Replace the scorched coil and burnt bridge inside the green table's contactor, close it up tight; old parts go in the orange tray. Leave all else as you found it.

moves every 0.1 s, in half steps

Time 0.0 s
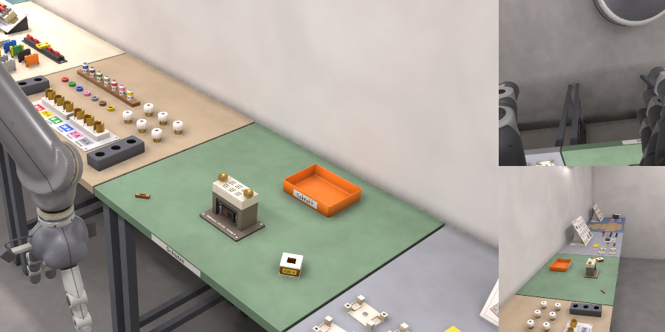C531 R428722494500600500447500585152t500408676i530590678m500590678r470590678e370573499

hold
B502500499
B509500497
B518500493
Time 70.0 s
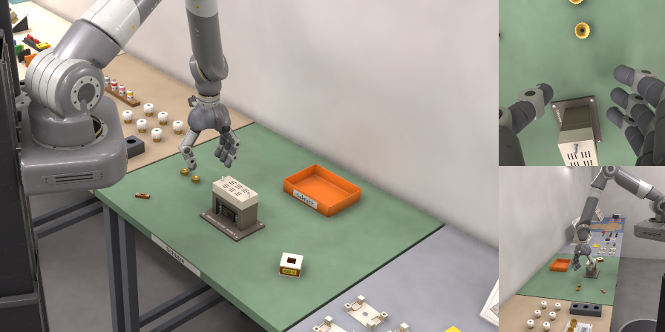C531 R485750668500600501585499552073t500451676i530547678m500547678r470547678e469595627

R564440402498478501500
R564440402498478501500
R564450407498480501500
R558476415498482501500
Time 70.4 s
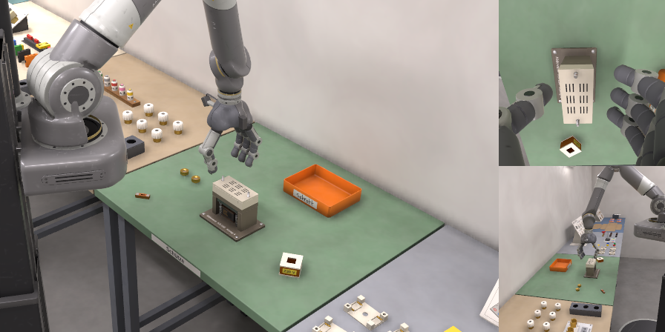C531 R498739647500600501576499565073t500451676i530547678m500547678r470547678e476583607

R545506434498486501500
R525530466
R508536491500498500500
R500520500
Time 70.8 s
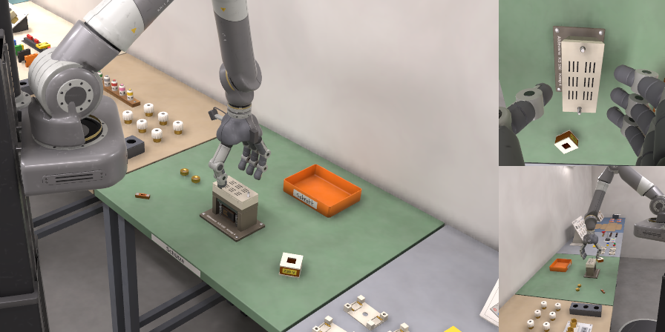C531 R503744640500600501572500569073t500451676i530547678m500547678r470547678e482586602

R500504500
hold
hold
R498520501498500501500
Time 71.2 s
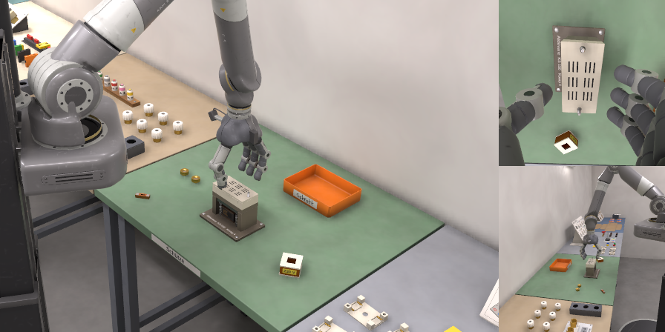C531 R503745640500600500573500569073t500451676i530547678m500547678r470547678e482586603

R497542499
R498550501
R500544500t500504500i500496500m500496500r500496500
R499528498500502500500t500512500i500488500m500488500r500488500
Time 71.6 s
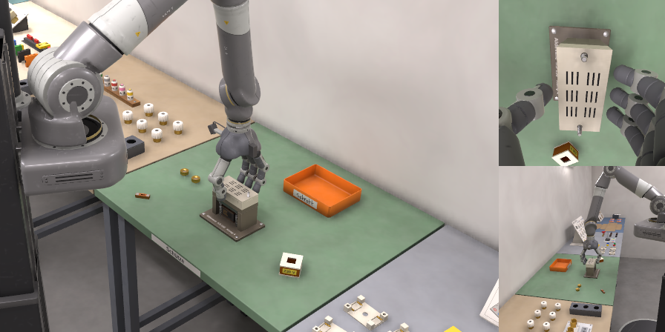C531 R503755640499600499573501569070t500452676i530545678m500545678r470545678e485593608

R500512500t500512500i500488500m500488500
Rt500507500i500494500m500494500r500495500
Ri500500499m500499499
Rt500507499i500498499m500498499r500498500
Rt500512497i500495499m500495499r500495499
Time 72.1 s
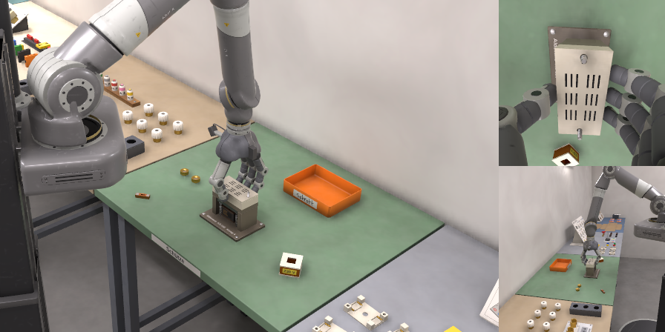C531 R503756640500600499573501568055t500460676i530538678m500538678r470538678e485594609

R500498500i500494499
R500482500t500512497i500492499m500492499r500492499
R500464500
R499452498
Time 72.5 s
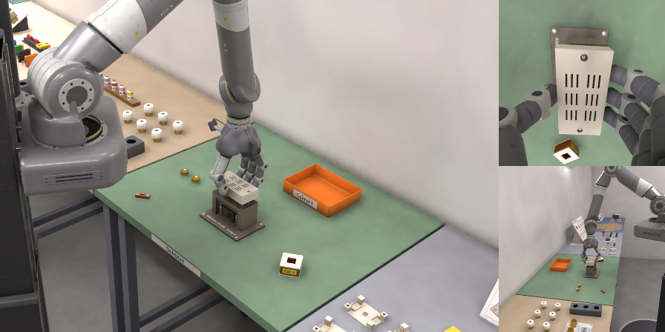C531 R503751640500600500573500568053t500461675i530537678m500537678r470537678e484591607

R502448499
R509442497
R523444492
R557472481
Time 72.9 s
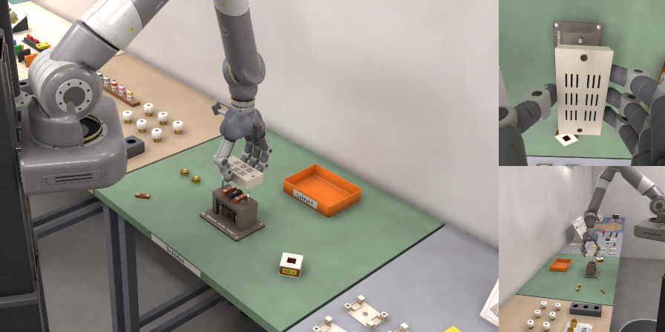C531 R506739639500600500573500568053t500461675i530537678m500537678r470537678e481583600

R593506469
R612528464
R614536464
R612536462e561560461
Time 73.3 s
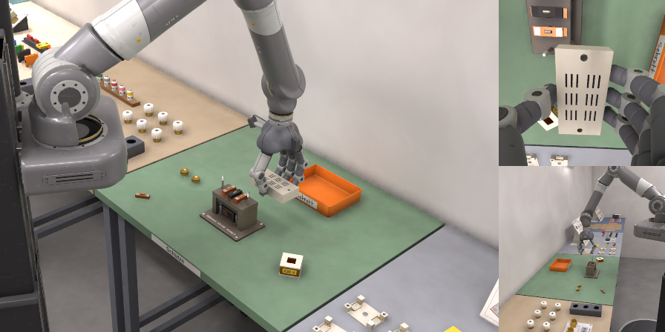C531 R531745631499600499573501568053t500461675i530537678m500537678r470537678e492592592

R610538463
R604544465
R589554470
R555570481
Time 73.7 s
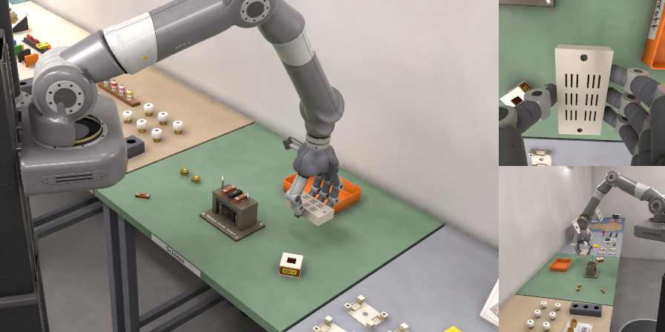C531 R552756623499600499573501568053t500461675i530537678m500537678r470537678e504608585

R523578492501498497500
R506568500
R501548502
R498524501
